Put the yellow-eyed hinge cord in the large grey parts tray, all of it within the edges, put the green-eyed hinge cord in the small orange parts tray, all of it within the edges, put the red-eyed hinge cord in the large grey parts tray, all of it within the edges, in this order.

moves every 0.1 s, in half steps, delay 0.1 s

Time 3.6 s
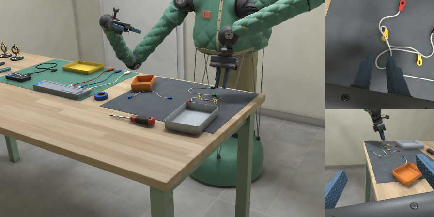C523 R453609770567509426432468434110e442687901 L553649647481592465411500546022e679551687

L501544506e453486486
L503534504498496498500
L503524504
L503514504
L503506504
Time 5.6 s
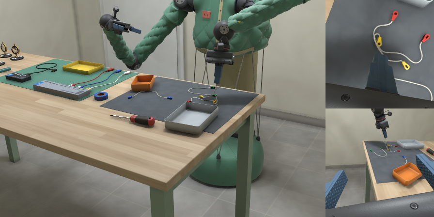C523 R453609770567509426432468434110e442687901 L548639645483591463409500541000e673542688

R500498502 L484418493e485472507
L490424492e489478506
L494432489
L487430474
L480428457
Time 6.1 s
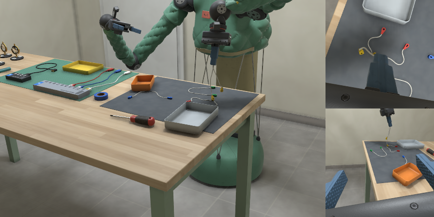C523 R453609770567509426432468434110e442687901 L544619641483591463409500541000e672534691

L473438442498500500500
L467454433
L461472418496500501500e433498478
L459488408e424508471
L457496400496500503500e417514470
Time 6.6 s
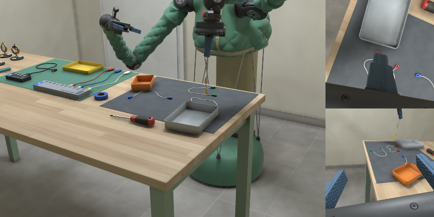C523 R453609770567509426432468434110e442687901 L535607622483591462409500541000e662529690

L456496402494500503500e414516473
L456496402
L456496404494500501500
L459496410
L462496415496500503500
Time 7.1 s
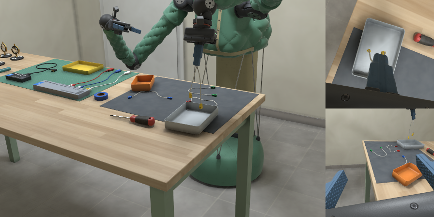C523 R453609770567509426432468434110e442687901 L523607595482590460409501541000e642533684

L469496432496500503500
L478498447
L483496464496500501500
L489496476
L496496489
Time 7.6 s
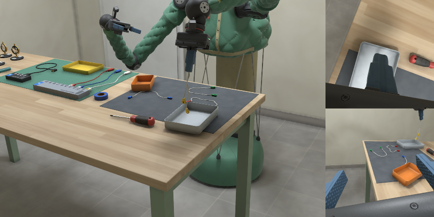C523 R453609770567509426432468434110e442687901 L516607579481589458409500542000e627538680

hold
L502496502
hold
L500496502
hold
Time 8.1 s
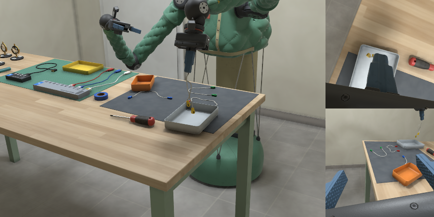C523 R453609770567509426432468434110e442687902 L515607578481589458409500542000e625539680

L502496502
hold
hold
hold
hold
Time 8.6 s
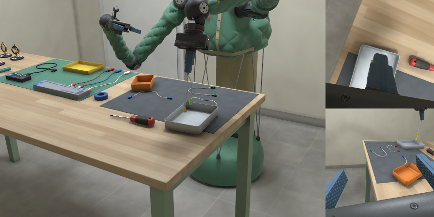C523 R453609770567509426432468434110e442687901 L515607578481589458409500541000e625539680

hold
L502496502
hold
hold
hold
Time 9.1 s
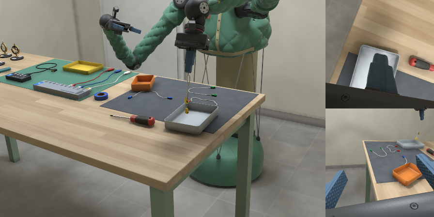C523 R453609770567508426432468434110e442687901 L515607578481589458409500541000e625539680

hold
hold
hold
L501508504
L503522506
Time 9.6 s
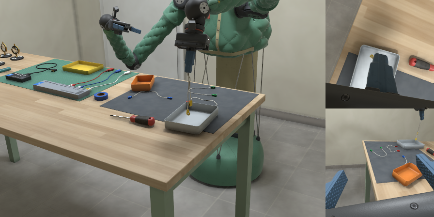C523 R453609770567509426432468434110e442687901 L515607578481589458409500541000e625539680

L509540515
L515552526500498502500
L521556539
L525552548
L528554552
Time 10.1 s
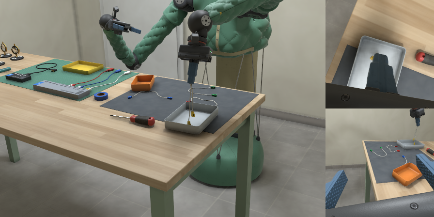C523 R453609770567509426432468434110e442687901 L519620584481589458409500541000e630541679

L525558550
L525566546
L520570543
L519574535
L513572524
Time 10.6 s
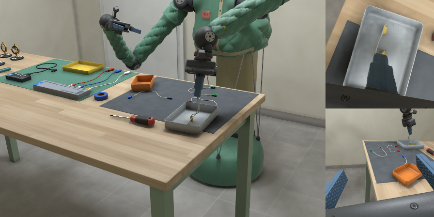C523 R453609770567509426432468434110e442687901 L525638596481589458409500541000e638543679

L506568511
L501564504
L498548500
L500528500
L500510502
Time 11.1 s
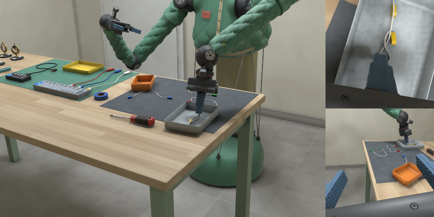C523 R453609770567509426432468434110e442687901 L526655597481589458409500541000e636549677

L503500504
hold
hold
hold
hold
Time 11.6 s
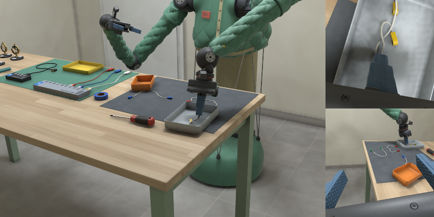C523 R453609770567509426432468434110e442687901 L526656597481589458409499541000e636549677

L500496502
hold
hold
hold
hold
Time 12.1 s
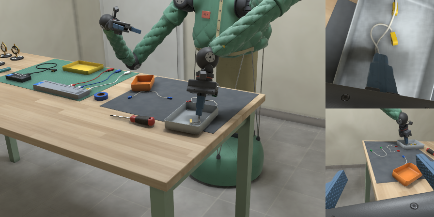C523 R453609770567509426432468434110e442687901 L526656597481589458409499541000e636549677

hold
hold
L500496502500500500517
hold
hold
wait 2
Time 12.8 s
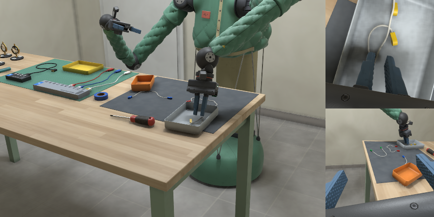C523 R453609770567509426432468434110e442687901 L526656597481589458409499541017e635549677

hold
R508502490502502500500 L501482504e491510496
R518506476506506501491 L501462504
R533512457513510502500 L500434502
R546516439519514503488 L505412503
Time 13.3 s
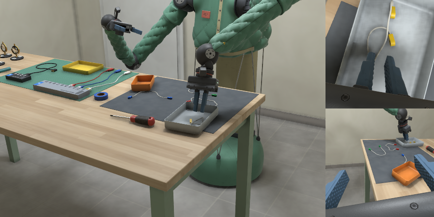C523 R456610766565511425430470435101e441687900 L526651597481589458409499541017e637549677

R554520427523518504500e472482448 L519402505
R557524421525520504492 L540404507500500498504
R559524420523520504500 L567426508
R558522418525520504493 L589444510502502500506
R560524418525522504500e494490399 L604460512
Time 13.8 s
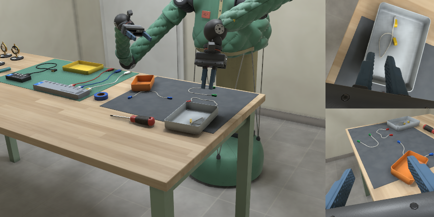C523 R470617745552529420421482442078e435682888 L536629599481589458409500541023e649540682

R559522420525522504492e505496391 L602464512502500498503
R557524421525520502500e511494384 L602464514502500498500
R553524423525520502492e515490383 L598464515502502498503
R556522427525520504500e521486382 L598464515
R556522427525520504492 L598462515502500498500
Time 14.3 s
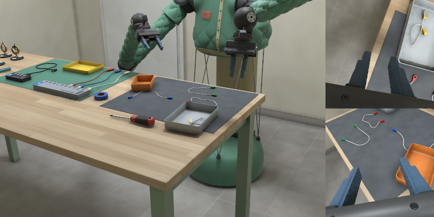C523 R486624723536550421411492455062e435679860 L564620601481589459409500542029e677543689

R555522425525520504500 L596466515504500497500
R557524422527522503492 L590466514504502499503e565542525
R557522424525522504500 L569474510
R558522426525520504493 L542484507
R556522427525520504500e553472391 L517488505500500498500
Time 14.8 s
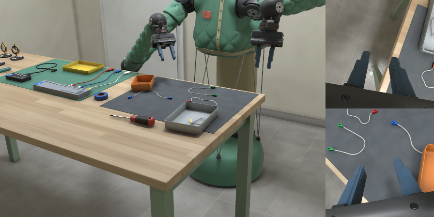C523 R501631701520568430404499472039e443674829 L587613603481590462410499543032e699553698

R554524429525520504495e560474395
R553530431525520504500
R555536433525520504500e545454411
R550542442525520504500e517434424
R538542452523520502500e500424435 L501494506
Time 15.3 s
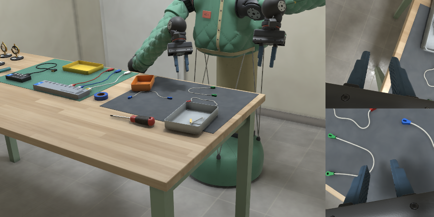C523 R516641681506584446400501490034e456665802 L588613604482591462410500543032e701554699

R523532469518514501500e500442455
R514518485512508500500e505464471
R508506497504504501500e505484485
R502500502
L500496502
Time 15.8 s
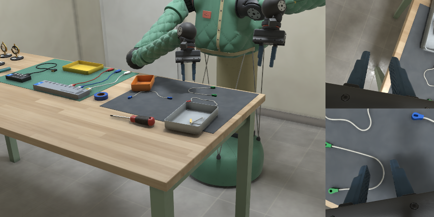C523 R521648675500590456400500500034e456652792 L588612604482590462410500543032e701554699

hold
hold
L501496504
L501496506
R499494504
hold
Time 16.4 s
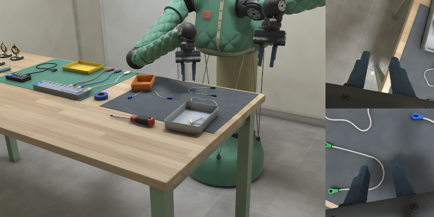C523 R521648675500590456400500500034e456652792 L588613604482590462410500543032e701554699

L499496504
hold
hold
R500512502
R500528502
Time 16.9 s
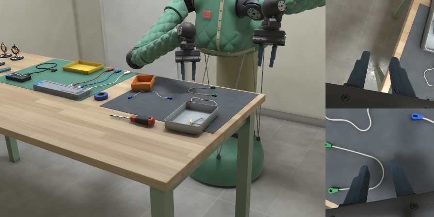C523 R521648675500590456400500500034e456652792 L588613604482590462410500543032e701554699

R498546502
R500554502500500498500
R500546502
R498524502
R498510502
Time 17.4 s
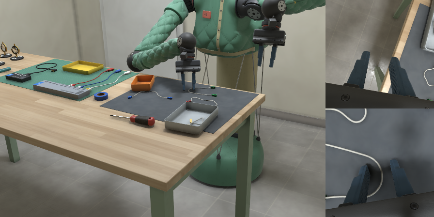C523 R521660674500590456400500500034e456657796 L588613604482591462410500543032e701554699

hold
hold
R498504502502502500466
hold
hold
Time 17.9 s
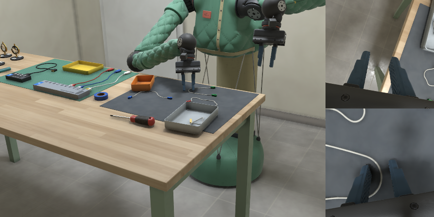C523 R521660675500590456400500501019e456657796 L588613604482590462410500543032e701554699

hold
hold
hold
R508486501
R516468499
R537442493
